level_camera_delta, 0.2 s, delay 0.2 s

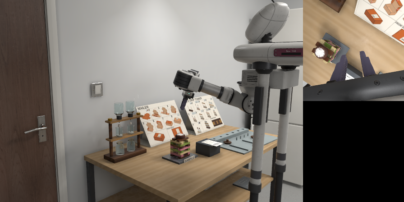R 201 352 1798, -31 95 0, 0 0 100, 30. Base. Camera 1419, 0 17 99, 100 1 0

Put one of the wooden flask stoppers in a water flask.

R592546522501501503500 B500500500
